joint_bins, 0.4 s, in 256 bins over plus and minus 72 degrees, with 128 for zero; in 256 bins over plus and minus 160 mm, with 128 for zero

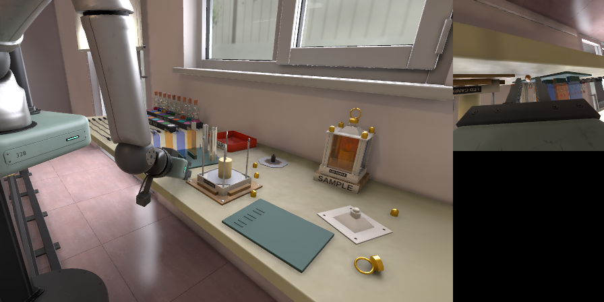R joints 8 56 7 122 87 52 4, 439 181 759, 5 85 -52, -100 5 0, 28. Torso joints 498. Base. Camera 715 -400 1052, -23 91 -33, 96 26 5

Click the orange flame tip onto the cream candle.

128 129 128 128 128 128 127 0 128 128 128 128
